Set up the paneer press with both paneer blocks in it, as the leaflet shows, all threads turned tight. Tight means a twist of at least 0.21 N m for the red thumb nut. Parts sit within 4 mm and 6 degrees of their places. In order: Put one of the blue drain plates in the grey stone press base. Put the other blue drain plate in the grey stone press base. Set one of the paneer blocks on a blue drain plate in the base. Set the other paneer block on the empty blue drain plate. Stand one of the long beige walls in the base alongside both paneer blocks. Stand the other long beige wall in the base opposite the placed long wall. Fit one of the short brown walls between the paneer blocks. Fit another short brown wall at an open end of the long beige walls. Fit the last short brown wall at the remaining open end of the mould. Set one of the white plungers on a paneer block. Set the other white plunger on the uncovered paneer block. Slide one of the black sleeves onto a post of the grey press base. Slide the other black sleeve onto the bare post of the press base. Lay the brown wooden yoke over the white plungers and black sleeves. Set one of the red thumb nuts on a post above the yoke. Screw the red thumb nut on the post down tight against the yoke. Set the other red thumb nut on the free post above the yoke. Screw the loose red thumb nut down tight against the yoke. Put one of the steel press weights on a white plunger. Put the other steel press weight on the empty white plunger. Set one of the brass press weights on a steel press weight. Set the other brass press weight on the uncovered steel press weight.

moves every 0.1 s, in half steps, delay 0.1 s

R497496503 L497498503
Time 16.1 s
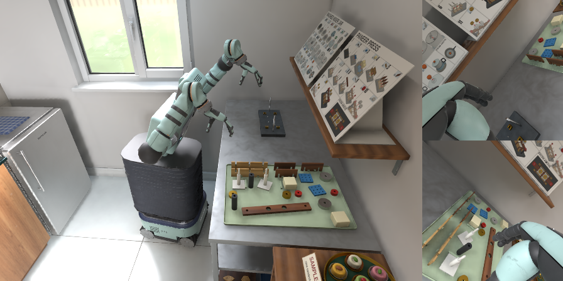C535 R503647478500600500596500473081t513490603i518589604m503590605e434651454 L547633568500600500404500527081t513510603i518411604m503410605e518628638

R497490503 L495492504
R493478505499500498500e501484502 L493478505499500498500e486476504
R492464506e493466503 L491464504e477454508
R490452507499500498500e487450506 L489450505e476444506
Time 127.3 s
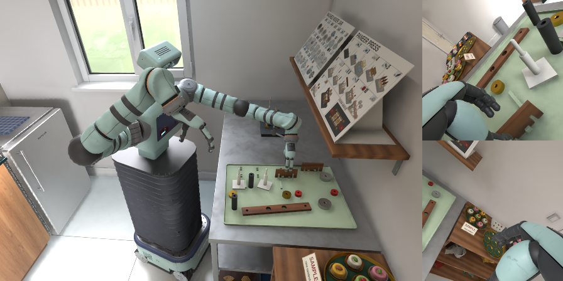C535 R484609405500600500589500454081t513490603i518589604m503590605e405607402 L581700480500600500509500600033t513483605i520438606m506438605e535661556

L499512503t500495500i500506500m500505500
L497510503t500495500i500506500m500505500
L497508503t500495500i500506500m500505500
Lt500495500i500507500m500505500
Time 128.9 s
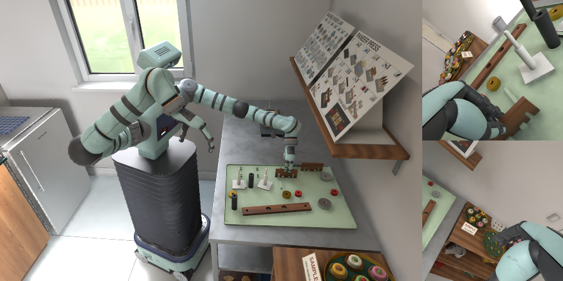C535 R484609405500600500589500454081t513490603i518589604m503590605e405607402 L581704480500600500509500600001t512468605i519455606m505455605e534663555

Li499510496
hold
hold
hold
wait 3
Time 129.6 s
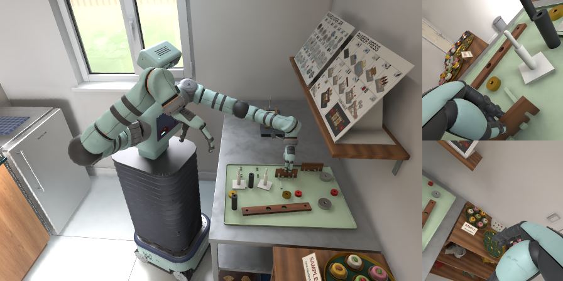C535 R484609405500600500589500454081t513490603i518589604m503590605e405607402 L581704480500600500509500600001t513468605i521455606m504455605e534663555

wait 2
L497476503
L498452510
L498432531
L501424556
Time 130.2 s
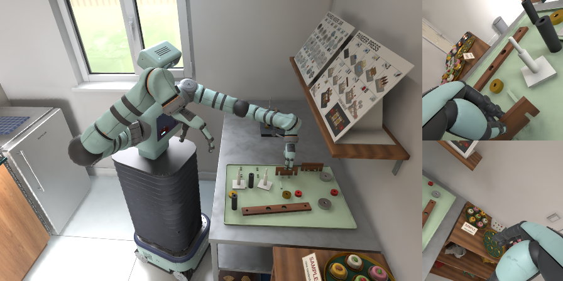C535 R484609405500600500589500454081t513490603i518589604m503590605e405607402 L581699481500600500509500600001t513468605i521455606m504455605e535661556

L503434582e516480572
L504450599e511484585
L505462607
L504468609
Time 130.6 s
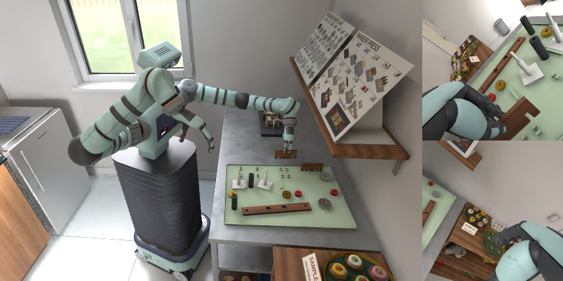C535 R484609405500600500589500454081t513490603i518589604m503590605e405607402 L581685497501600500509500600001t513468605i521455606m504455605e538657573

L504472609
L504472609
L504472609
L506472609501500502500
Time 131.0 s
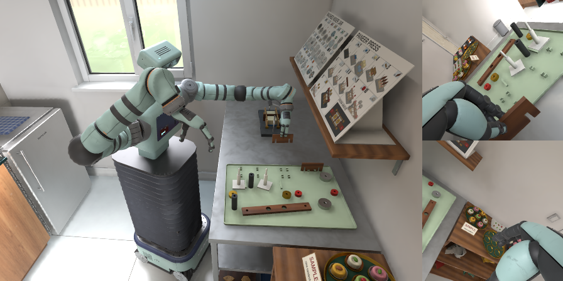C535 R485609406500600500589500454081t513490603i518589604m503590605e405607402 L583679521501600500509500600001t513468605i521455606m504455605e537655592

L506472609
L504474609
L504474609501500502500
L503472608
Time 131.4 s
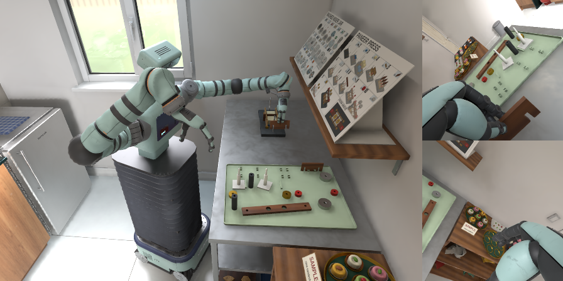C535 R485609406500600500589500454081t513490603i518589604m503590605e405607402 L584674545500600500509500600001t513468605i521455606m504455605e532651607

L503472608501500502500
L504476609
L506488609
L504508605
